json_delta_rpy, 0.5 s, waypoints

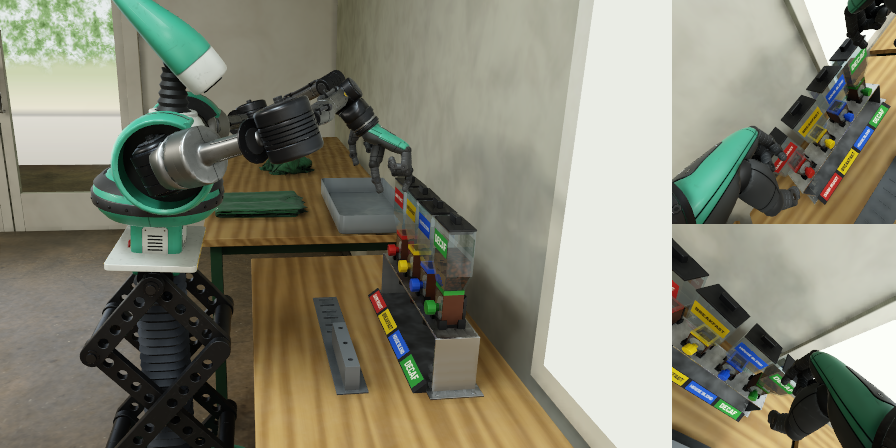R 493 -107 1164, 3 -19 -98, 100 0 3, 25, tips 15 19 124, 15 74 126, 7 44 74, -10 40 66, -21 39 59. L 486 176 1161, 0 0 -100, -94 34 0, 25, tips 15 -19 124, 15 -75 125, 6 -43 74, -10 -40 66, -21 -39 59. Base. Camera 196 -1385 1484, 13 95 -30, 99 -13 2

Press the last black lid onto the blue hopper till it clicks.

{"right": {"position": {"x": -4.1, "y": -1.6, "z": -2.0}, "rotation": {"roll": -0.1, "pitch": 0.5, "yaw": -0.1}, "thumb": {"thumb_x": 0.5, "thumb_y": 0.2, "thumb_z": 0.0}, "index": {"index_x": 0.0, "index_y": 0.1, "index_z": 0.0}, "middle": {"middle_x": -0.1, "middle_y": 0.0, "middle_z": -0.4}, "ring": {"ring_x": -0.3, "ring_y": 0.3, "ring_z": 0.0}, "little": {"little_x": -0.6, "little_y": 0.4, "little_z": -0.3}}, "left": {"position": {"x": 0.4, "y": 0.1, "z": -0.1}, "thumb": {"thumb_x": -0.1, "thumb_y": -0.1, "thumb_z": 0.0}, "index": {"index_x": -0.2, "index_y": 0.1, "index_z": -0.6}, "middle": {"middle_x": -0.1, "middle_y": -0.4, "middle_z": -0.5}, "ring": {"ring_x": 0.0, "ring_y": 0.1, "ring_z": 0.0}, "little": {"little_x": 0.2, "little_y": -0.1, "little_z": 0.0}}, "base": {"forward": 0.2, "left": 0.1, "turn_left": 0.0}}
